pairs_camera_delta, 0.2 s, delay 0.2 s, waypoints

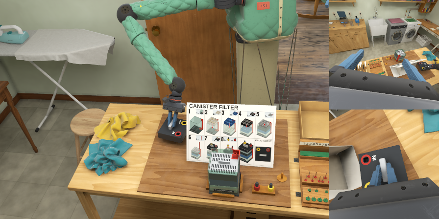R 37 77 1908, -13 98 16, -90 -19 40, 16. L 698 -411 1398, -42 87 -26, -77 -19 61, 110. Base. Camera 1394, -14 -75 -64

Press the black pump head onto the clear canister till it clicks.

R: position x=-15 y=-83 z=-71 rotation rx=-0.7 ry=+0.4 rz=-0.3 grip=-16 | L: position x=+2 y=-2 z=+1 rotation rx=-0.1 ry=-0.1 rz=+0.1 | base forward=+0 left=+0 turn_left=+0.0
